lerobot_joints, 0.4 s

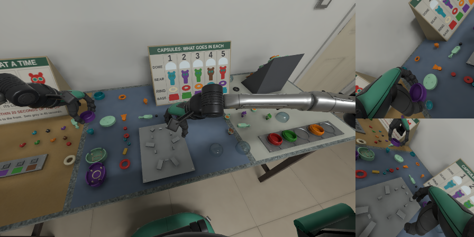R joints 85 60 -92 131 -133 60 -125, 429 -101 89, 0 0 -100, 90 44 0, 64, tips 15 7 125, 24 86 125, 6 86 125, -10 41 66, -21 39 60. L joints 85 63 -87 104 65 -50 29, 561 225 96, 1 1 -100, -94 34 0, 48, tips 15 -14 124, 24 -76 126, 7 -78 126, -10 -42 58, -22 -41 53. Torso joints 244. Base. Head -14 42. Camera 135 -20 492, 63 -18 -76, -24 -97 3
{"right_j1.pos": 85.0, "right_j2.pos": 60.4, "right_j3.pos": -92.5, "right_j4.pos": 131.2, "right_j5.pos": -132.8, "right_j6.pos": 60.0, "right_j7.pos": -125.3, "right_grip.pos": 67, "right_thumb_x.pos": 14.9, "right_thumb_y.pos": 7.3, "right_thumb_z.pos": 124.5, "right_index_x.pos": 24.0, "right_index_y.pos": 86.5, "right_index_z.pos": 125.4, "right_middle_x.pos": 6.3, "right_middle_y.pos": 86.5, "right_middle_z.pos": 125.2, "right_ring_x.pos": -9.6, "right_ring_y.pos": 40.7, "right_ring_z.pos": 65.5, "right_little_x.pos": -21.3, "right_little_y.pos": 39.3, "right_little_z.pos": 59.8, "left_j1.pos": 85.1, "left_j2.pos": 62.7, "left_j3.pos": -87.0, "left_j4.pos": 103.9, "left_j5.pos": 65.2, "left_j6.pos": -50.0, "left_j7.pos": 28.7, "left_grip.pos": 50, "left_thumb_x.pos": 14.9, "left_thumb_y.pos": -13.7, "left_thumb_z.pos": 124.2, "left_index_x.pos": 23.8, "left_index_y.pos": -76.1, "left_index_z.pos": 125.5, "left_middle_x.pos": 6.6, "left_middle_y.pos": -77.6, "left_middle_z.pos": 125.6, "left_ring_x.pos": -9.9, "left_ring_y.pos": -41.5, "left_ring_z.pos": 58.4, "left_little_x.pos": -21.5, "left_little_y.pos": -40.6, "left_little_z.pos": 53.2, "t1.pos": 243.6, "forward.pos": 0.0, "left.pos": 0.0, "turn_left.pos": 0.0, "pan.pos": -14.0, "tilt.pos": 42.1}

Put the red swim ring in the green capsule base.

{"right_j1.pos": 85.6, "right_j2.pos": 43.0, "right_j3.pos": -93.9, "right_j4.pos": 128.5, "right_j5.pos": -135.6, "right_j6.pos": 64.3, "right_j7.pos": -120.8, "right_grip.pos": 67, "right_thumb_x.pos": 15.0, "right_thumb_y.pos": 7.4, "right_thumb_z.pos": 124.5, "right_index_x.pos": 23.9, "right_index_y.pos": 86.7, "right_index_z.pos": 125.4, "right_middle_x.pos": 6.3, "right_middle_y.pos": 86.3, "right_middle_z.pos": 125.2, "right_ring_x.pos": -9.6, "right_ring_y.pos": 40.8, "right_ring_z.pos": 65.0, "right_little_x.pos": -21.1, "right_little_y.pos": 39.3, "right_little_z.pos": 59.8, "left_j1.pos": 85.1, "left_j2.pos": 62.8, "left_j3.pos": -87.0, "left_j4.pos": 103.9, "left_j5.pos": 65.3, "left_j6.pos": -49.9, "left_j7.pos": 28.6, "left_grip.pos": 35, "left_thumb_x.pos": 15.2, "left_thumb_y.pos": -20.3, "left_thumb_z.pos": 124.2, "left_index_x.pos": 23.6, "left_index_y.pos": -73.3, "left_index_z.pos": 124.6, "left_middle_x.pos": 6.6, "left_middle_y.pos": -74.9, "left_middle_z.pos": 124.3, "left_ring_x.pos": -10.4, "left_ring_y.pos": -41.2, "left_ring_z.pos": 58.9, "left_little_x.pos": -21.1, "left_little_y.pos": -40.6, "left_little_z.pos": 53.2, "t1.pos": 243.5, "forward.pos": 0.0, "left.pos": 0.1, "turn_left.pos": 0.0, "pan.pos": -14.0, "tilt.pos": 42.1}
